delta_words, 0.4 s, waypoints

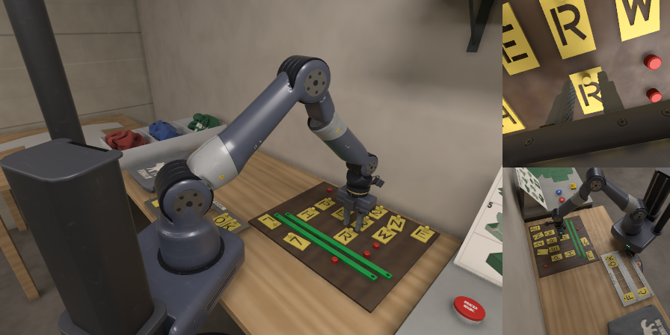R 325 580 740, 2 100 -1, 64 -2 -76, 32. Base. Camera 625, -1 45 89, 100 1 0

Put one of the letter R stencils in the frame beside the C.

R down 17 near 1 B500500500
